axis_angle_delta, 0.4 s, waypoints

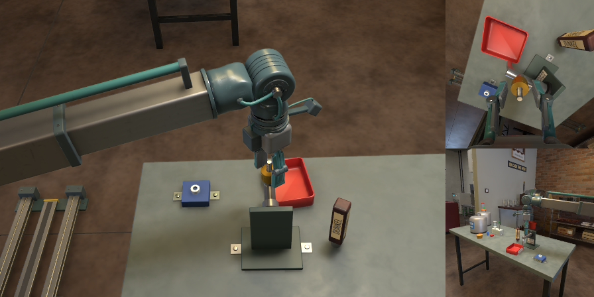R 679 585 151, 0 0 -100, 86 -51 0, 47. Base. Camera 973 -19 919, -38 58 -72, 87 49 -7

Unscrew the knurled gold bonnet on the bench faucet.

position: 0.0 0.0 -0.4; rotation: 0.00 0.00 -1.00 3.5; gripper: 0.0
base: 0.0 0.0 0.0
